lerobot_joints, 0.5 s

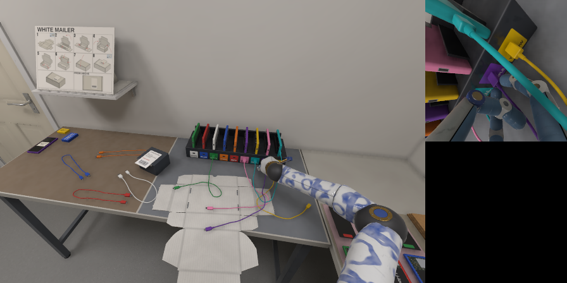R joints 40 81 72 89 42 -44 79, 784 12 45, 82 1 -58, -58 -1 -82, 23, tips 0 28 99, 13 7 147, -13 8 146. Torso joints 532. Base. Camera 26 166 721, 79 13 -60, 17 -99 0
{"j1.pos": 40.1, "j2.pos": 80.8, "j3.pos": 71.6, "j4.pos": 89.3, "j5.pos": 42.4, "j6.pos": -43.7, "j7.pos": 79.0, "grip.pos": 16, "thumb_x.pos": 0.0, "thumb_y.pos": 28.0, "thumb_z.pos": 99.0, "index_x.pos": 13.1, "index_y.pos": 7.4, "index_z.pos": 146.6, "middle_x.pos": -13.1, "middle_y.pos": 7.9, "middle_z.pos": 146.4, "t1.pos": 531.9, "forward.pos": 0.0, "left.pos": 0.0, "turn_left.pos": 0.0}

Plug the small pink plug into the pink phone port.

{"j1.pos": 43.8, "j2.pos": 74.7, "j3.pos": 74.3, "j4.pos": 96.6, "j5.pos": 47.0, "j6.pos": -46.3, "j7.pos": 79.4, "grip.pos": 16, "thumb_x.pos": 0.0, "thumb_y.pos": 28.0, "thumb_z.pos": 101.5, "index_x.pos": 13.0, "index_y.pos": 7.2, "index_z.pos": 146.6, "middle_x.pos": -12.9, "middle_y.pos": 7.7, "middle_z.pos": 145.6, "t1.pos": 531.9, "forward.pos": 0.2, "left.pos": 0.0, "turn_left.pos": 0.0}
